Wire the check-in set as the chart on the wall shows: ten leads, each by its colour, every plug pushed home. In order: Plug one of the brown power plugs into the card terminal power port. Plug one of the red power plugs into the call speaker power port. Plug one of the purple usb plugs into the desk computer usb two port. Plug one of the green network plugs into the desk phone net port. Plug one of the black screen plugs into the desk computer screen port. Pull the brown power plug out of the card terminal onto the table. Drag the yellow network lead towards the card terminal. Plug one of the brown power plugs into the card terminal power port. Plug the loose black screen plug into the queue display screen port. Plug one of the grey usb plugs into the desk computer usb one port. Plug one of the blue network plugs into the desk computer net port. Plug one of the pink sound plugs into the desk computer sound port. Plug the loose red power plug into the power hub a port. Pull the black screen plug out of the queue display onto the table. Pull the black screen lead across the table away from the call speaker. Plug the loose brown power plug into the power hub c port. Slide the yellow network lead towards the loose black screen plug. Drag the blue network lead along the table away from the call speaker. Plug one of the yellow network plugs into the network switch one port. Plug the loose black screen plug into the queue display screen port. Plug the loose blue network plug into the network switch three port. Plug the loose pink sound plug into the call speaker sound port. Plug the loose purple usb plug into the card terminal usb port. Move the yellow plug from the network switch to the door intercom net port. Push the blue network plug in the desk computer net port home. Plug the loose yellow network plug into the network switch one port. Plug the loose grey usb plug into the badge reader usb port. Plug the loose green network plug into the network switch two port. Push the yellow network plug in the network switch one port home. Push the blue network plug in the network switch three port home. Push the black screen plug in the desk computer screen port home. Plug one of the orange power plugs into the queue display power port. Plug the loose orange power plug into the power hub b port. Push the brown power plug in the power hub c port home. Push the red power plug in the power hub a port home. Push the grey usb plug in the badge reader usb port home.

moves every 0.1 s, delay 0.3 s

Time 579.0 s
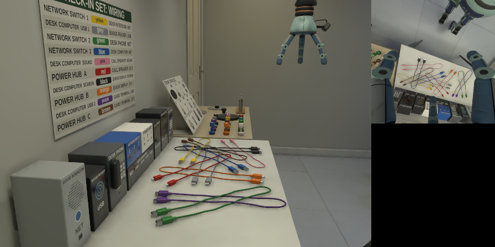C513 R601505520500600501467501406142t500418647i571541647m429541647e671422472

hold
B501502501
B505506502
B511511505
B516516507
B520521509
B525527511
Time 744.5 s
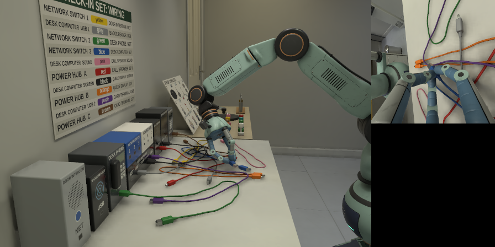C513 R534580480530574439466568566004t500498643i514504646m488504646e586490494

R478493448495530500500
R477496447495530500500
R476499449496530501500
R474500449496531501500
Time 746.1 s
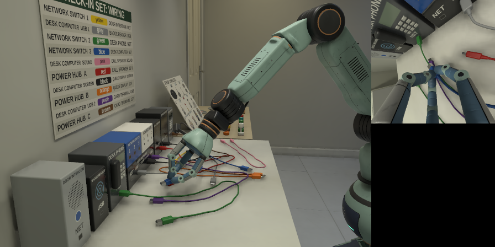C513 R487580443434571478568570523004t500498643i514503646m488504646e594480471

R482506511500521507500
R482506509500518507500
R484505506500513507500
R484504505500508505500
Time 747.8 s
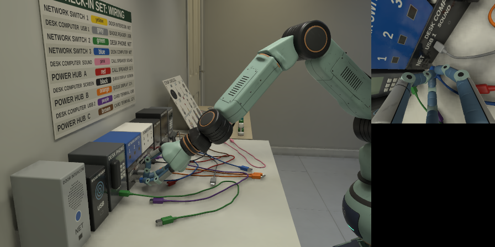C513 R470585454422561514560579489004t500498643i514503646m488504646e583491465

R496501500500501501500
R496502499
R497502498
R497502499
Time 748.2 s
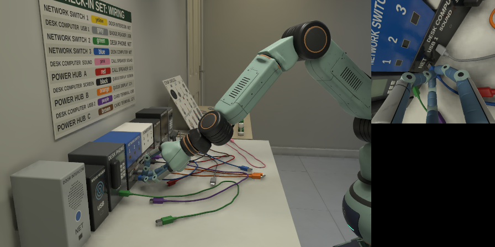C513 R468584455420558516556582488004t500498643i514503646m488504646e582492464

R497502500
hold
R498500500
R497500500
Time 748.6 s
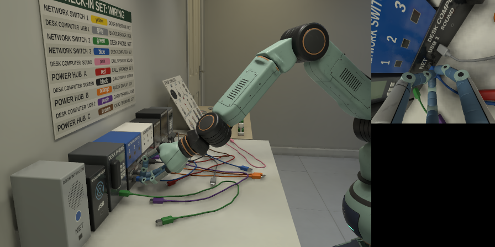C513 R467585455420557516556582488004t500498643i514503646m488504646e581493464

R498500501
hold
hold
hold
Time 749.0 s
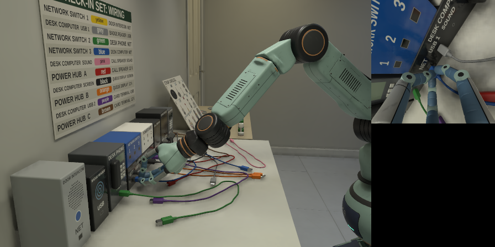C513 R467585455420557516556582488004t500498643i514504646m488504646e581494464

R497500500
R496500501
R496501501
R495501501
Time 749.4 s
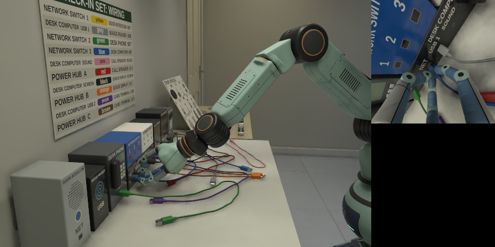C513 R466585455420557516556582488004t500498643i514504646m488504646e581494464

R495501501
R496500501t500504497i482495491m518491489
R495500502
R494501502
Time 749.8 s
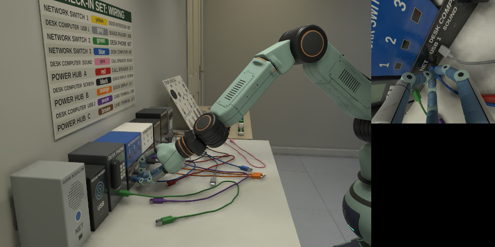C513 R465585455420557516556582488003t500498643i514504646m488504646e580494464

hold
hold
R494501501t500506497i480493488m521490487
R492500502t500510493i474489483m526487481
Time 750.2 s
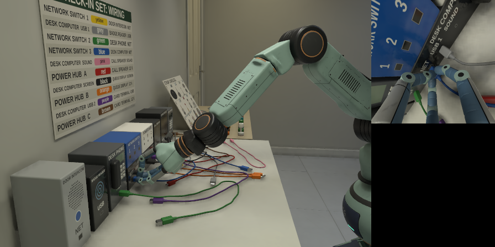C513 R465585455420558516556582488003t500498642i513504646m488504646e580495464

R491500502t500511493i474489482m527486480
R491501502
R492502502t500510494
hold
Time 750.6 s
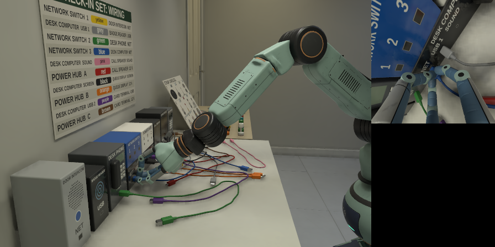C513 R464584455420558516556582488002t500499642i513504645m488504646e580495464

hold
hold
R496501501
R499501500
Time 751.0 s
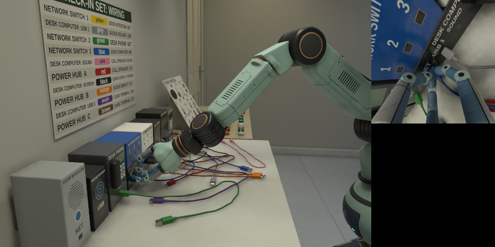C513 R463584455420558516556582488002t500500641i513504645m489504646e579495464

hold
Rt500509494i473489482m528487480
R498501501
hold
R499500500
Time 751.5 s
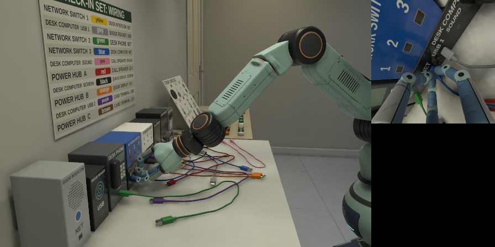C513 R464584455420557516556582488002t500499642i513504645m488504646e580495464

hold
hold
hold
R500500500
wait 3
Ri475489483m527488481
R499500500t500504497i487495493m514494492
R498501500t500499500i500500501m500500501
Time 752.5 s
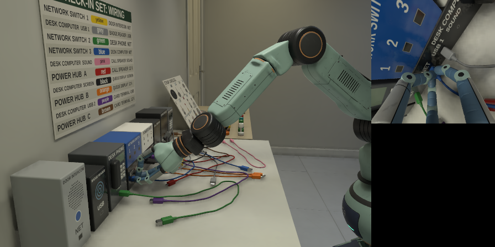C513 R464584455420557516556582488003t500499642i514504645m488504646e580495464

Rt500498500i502501500m498501500
Rt500496501i503502500m497502500
Rt500484502i508507499m492506499
Rt500479503i509509500m492507500
Rt500485503i505506501m495505501
Rt500494502i499501501m499502501
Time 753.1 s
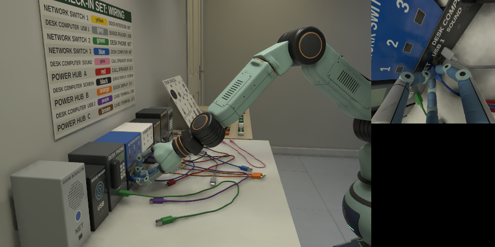C513 R463585455420557516556582488013t500492643i518506646m484506646e579495464

Rt500495503i497499501
R500500500t500494503m501500500
R502500500t500493503
R504499499t500493503i499500500m500501500
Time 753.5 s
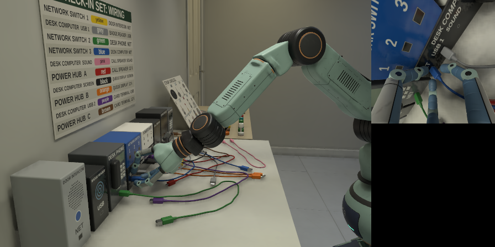C513 R464585455420557516556582488028t500481645i521511647m480511647e580495464

R506497499t500494503
R509495499t500495502
R512492498t500500499
R513488498t500505499i499500500m502499500
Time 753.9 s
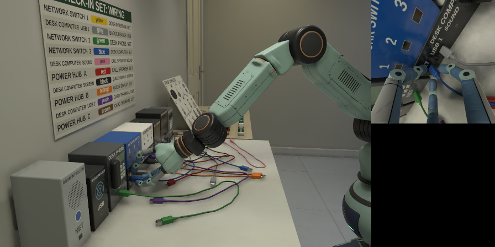C513 R465584455420557516556582488031t500475648i520511647m480511647e581494464

R518486502500502500500t500508498i496498499m504498499
R524485509500505500500t500510496i491495496m509495496
R530486521500509500500t500504498i495497498m505497498
R534488533500514499500t500498501i501501501m498501501
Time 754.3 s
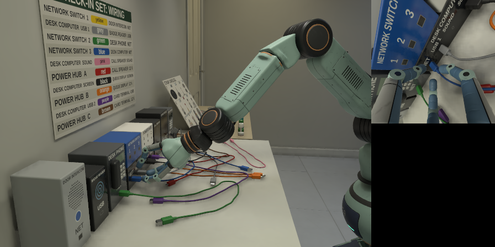C513 R472580455420557517556582487027t500478647i519511647m482511647e586488465

R536491542500517499500m496502502
R538493547500518499500t500498501
R538494550500518499500
R538496553500518499500
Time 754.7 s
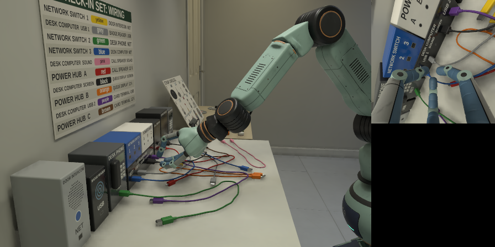C513 R486574468424557531552582477022t500480646i516509646m484509646e595480468

R537497553500518499500
R536498553501517499500
R535499554501517499500
R535500555500517499500
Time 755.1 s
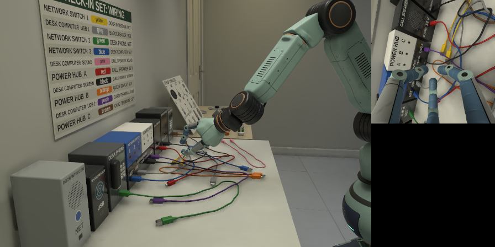C513 R505572494437558551544581462024t500480646i517510646m483510646e604474473

R534501555500518499500
R533503555500518499500
R532504555500518499500
R533505557500518499500
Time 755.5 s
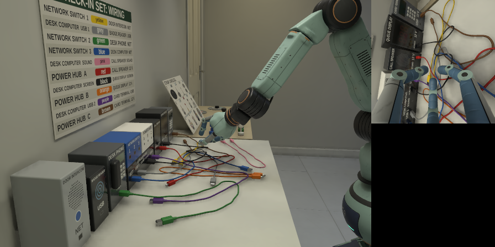C513 R519572515450559563535581453024t500480646i517510646m483510646e609471478

R530506553501517499500
R526508548501516499500
R521509543500515500500
R517510537500514500500
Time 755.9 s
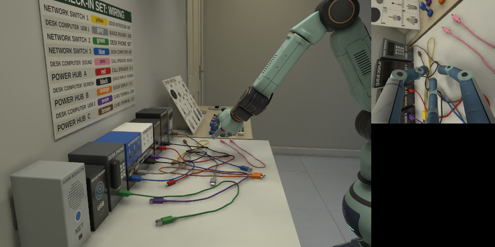C513 R533574539467559574523581446024t500480646i517510646m483510646e610471482

R512512529501510500500
R507513522501506499500
R504509513
R501504505500501500500
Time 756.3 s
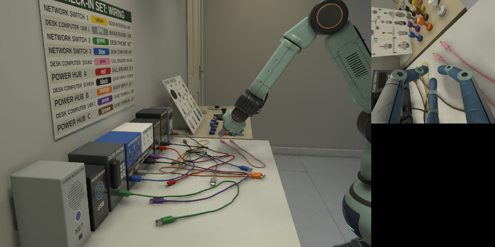C513 R542579556483559579512581442024t500480646i517510646m483510646e605474487

hold
hold
R499507507500496500500
R497513514500493500500
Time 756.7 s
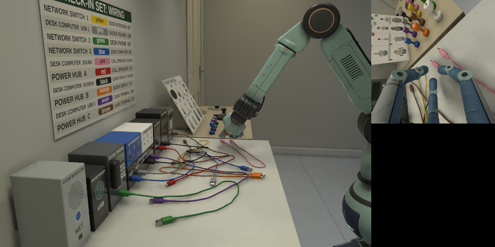C513 R542581559484559579511581442024t500480646i517510646m483510646e603476489

R497515515500492500500
R497514514500492500500
R498511511500494501500
R498508508500496501500
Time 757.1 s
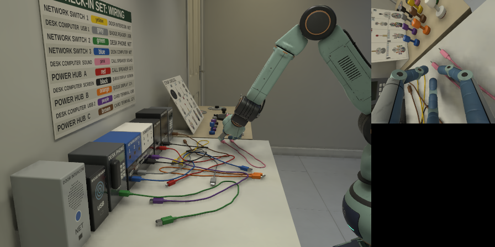C513 R541585563478559578516581443024t500480646i517510646m483510646e601478492

R498505506
R499503504500499500500t500504500i496498500m504498500
R499503502
R500504501t500504500i496498500m504498500
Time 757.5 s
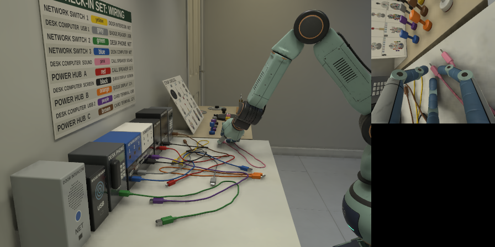C513 R540589567472559576520581445024t500480646i517510646m483510646e599480495

R500504500t500504500i496497500m504498500
R500505500t500504500i496498500m504498500
R500505501t500504500i501502500m499502500
R500505501t500504500
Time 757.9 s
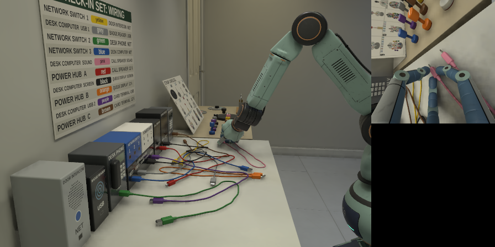C513 R540590568472559576520581445012t500486646i513505646m487505646e598480496

R500505501t500504501
R500505501t500501500i500504501m500504501
Rt500504497i494501499m506501499
Rt500510494i488497495m512497495
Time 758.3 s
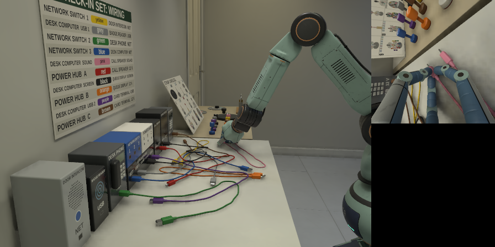C513 R540591568472558576520581445009t500490647i513503645m487503645e597481496

Rt500513493i484495492m516495492
hold
R500504500
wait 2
R500500500
R500495499
R499486494500499500500
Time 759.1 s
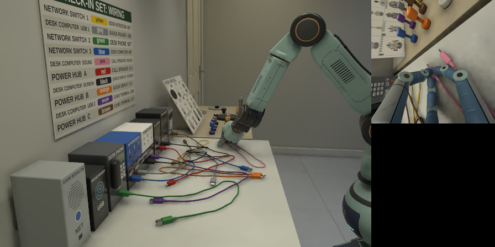C513 R540591568472558576519581445006t500491646i511502644m488502644e597481496

R499477486500497500500t500509495i484494491m516494491
R500475473500494500500
R499476460501492500500
R499481449501491500500
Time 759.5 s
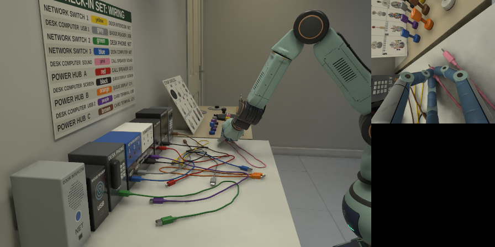C513 R540586565470558576521581445004t500494645i511503645m488503645e601478493

R498485441501490501500
R497489438501489501500
R496492437501489500500t500507496
R495494435501489500500
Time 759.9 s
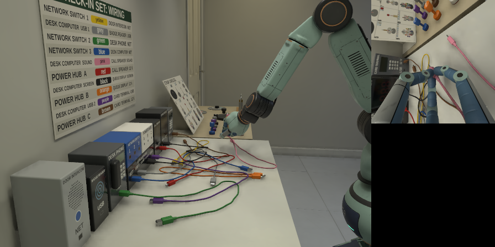C513 R539577543460557572527582450004t500494645i511503645m489503645e612470484

R494496435500489501500
R492497436500489501500
R490499436501489501500
R487500437501488501500
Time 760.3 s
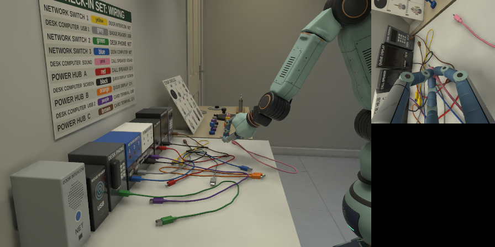C513 R536573511447555564535583457004t500494645i511503645m489503645e618467478

R482500439500488500500i483494490m517494490
R472502451500488500500
R460504466500487501500
R447508478500485500500
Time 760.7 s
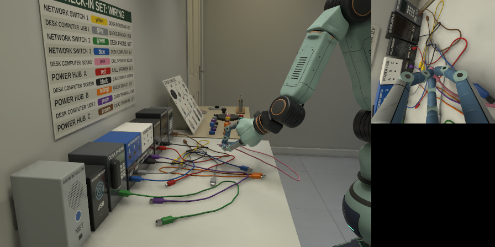C513 R530573487438554557540584464004t500494645i511503645m489503645e615468473

R440512489499483500500
R437515497499481500500t500506497
R440516502499481501500
R449515505499483501500i482494490
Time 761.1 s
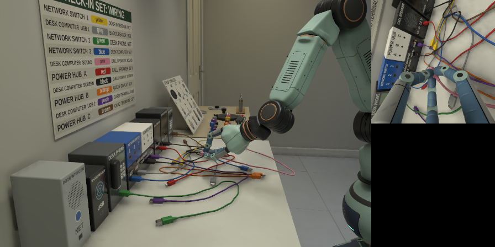C513 R509576476427554543547584474004t500494645i511503645m489503645e604474470

R458514506500485500500
R467512506500488500500
R473509506499490501500
R478506506
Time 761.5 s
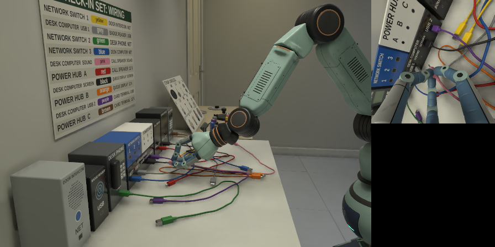C513 R486582477419554523552584486004t500494645i511503645m489503645e592482473

R482504505500498500500
R489502502
hold
hold
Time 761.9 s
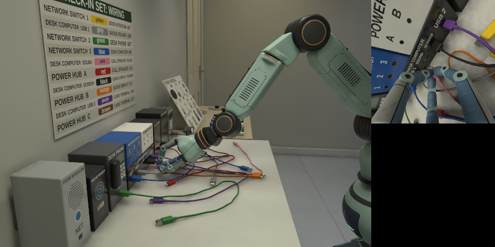C513 R476585479417554516553584490004t500493645i511503645m489503645e586487475

hold
Rt500506497m518495490
hold
R499499501500499501500i482494489
R497499503
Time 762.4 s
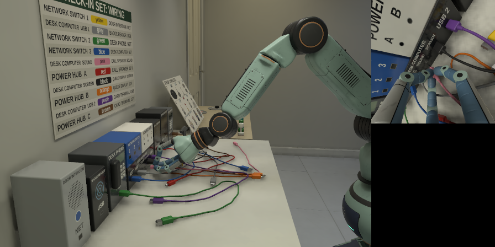C513 R475585479417554516553584490004t500493645i511503645m489503645e586487475

R496499503500500501500t500505497
R495499501i481495489
R495500500
R496502499
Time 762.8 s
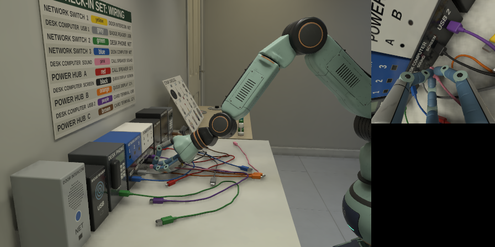C513 R474585480416553515552585491004t500493645i511503645m489504645e586488475

R497503499i482495490
R497503499t500505498
R497502499i482495489
R497500500
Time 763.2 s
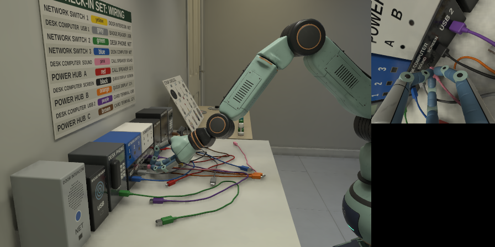C513 R473585479416552515552585491004t500493645i511503645m489504645e584489475

R497500501t500509495i485494492m515494492
R497500501
hold
R498500500
